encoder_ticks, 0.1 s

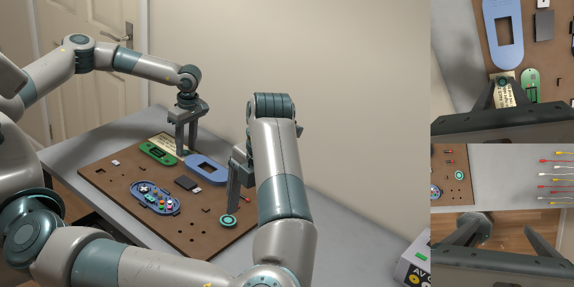R joints 123 66 -91 119 -63 108 -123, 443 -367 278, 0 0 -100, 0 -100 0, 128. L joints 96 36 -102 83 -84 82 -33, 691 248 30, 0 0 -100, -98 -19 0, 44. Torso joints 593. Base. Camera -91 -901 945, 52 66 -54, 81 -58 6
3446,2794,1011,3400,1327,3278,653,128,3137,2461,883,2997,1088,2975,1675,44,593,0,0,2048

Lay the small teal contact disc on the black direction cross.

3446,2794,1012,3400,1327,3278,653,128,3134,2461,882,2998,1086,2972,1675,44,593,0,0,2048
